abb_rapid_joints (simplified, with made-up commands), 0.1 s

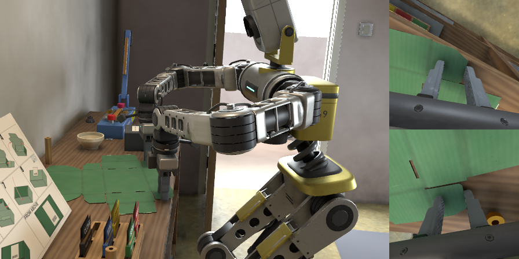R joints 80 45 -89 114 -96 83 -115, 392 -140 725, -1 9 -100, 6 -99 -9, 32. L joints 88 46 -99 119 -95 77 -102, 371 133 725, 0 -9 -100, -8 99 -9, 32. Torso joints 232. Base. Camera 503 1254 1203, -18 -95 -26, -98 17 5
T_ROB_R: MoveAbsJ [80.4,45.2,-88.9,113.7,-96.0,82.7,-115.3], v10, fine, tool0;
T_ROB_R: g_MoveTo 31.7;
T_ROB_L: MoveAbsJ [88.0,45.5,-98.5,118.9,-94.7,76.8,-101.8], v10, fine, tool0;
T_ROB_L: g_MoveTo 31.7;
Set_torso [231.8];
Set_base [0.0,0.0,0.0];

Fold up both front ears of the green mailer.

T_ROB_R: MoveAbsJ [81.2,46.0,-86.1,114.4,-92.1,81.6,-116.1], v150, fine, tool0;
T_ROB_R: g_MoveTo 29.9;
T_ROB_L: MoveAbsJ [88.9,46.6,-95.6,119.9,-91.7,75.4,-102.3], v150, fine, tool0;
T_ROB_L: g_MoveTo 29.9;
